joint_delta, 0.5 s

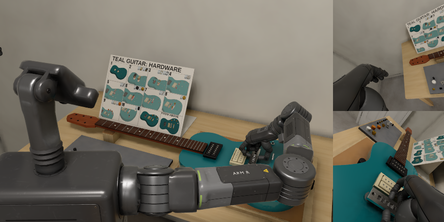R joints 64 84 -56 69 124 -85 -83, 403 -550 65, 1 1 -100, 42 91 1, 11, tips 18 29 106, 18 64 108, 6 45 63, -10 43 56, -22 41 51. L joints 137 51 -67 95 95 -115 46, 389 268 461, 1 -1 -100, -100 0 -1, 96, tips 15 12 123, 21 -106 124, 4 -106 125, -13 -107 122, -28 -104 102. Torso joints 229. Base. Camera -529 -263 817, 86 2 -51, 1 -100 -2

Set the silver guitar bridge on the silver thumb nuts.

R493498497497503507492489t500507497i500492497m500500500r500499500l500500500 B500500500
